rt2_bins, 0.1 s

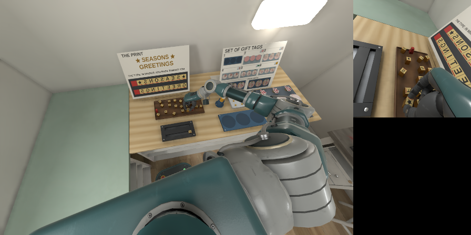R 448 -227 853, -17 12 -98, 59 81 0, 3, tips 15 33 124, 16 59 126, 7 44 70, -10 40 61, -21 40 56. Base. Head -20 64. Camera 111 -27 1520, 41 -15 -90, -34 -94 0

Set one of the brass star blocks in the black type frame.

0 124 130 131 128 128 150 255 128 127 128 128 128 128 128 128 127 128 128 127 128 128 128 128 128 128 128 128
